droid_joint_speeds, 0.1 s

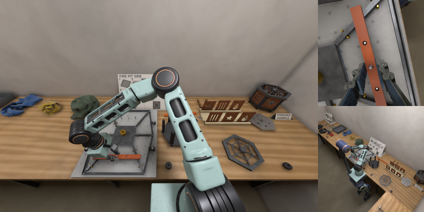R joints -14 62 74 111 -68 77 26, 243 376 906, 9 -14 -99, -100 -1 -9, 24. Torso joints 371. Base. Camera 3 135 1512, 73 0 -69, 0 -100 0

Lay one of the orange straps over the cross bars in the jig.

[-0.02, 0.03, -0.06, 0.00, -0.04, -0.04, 0.01, 1.00, 0.000, 0.000, 0.000, 0.00]
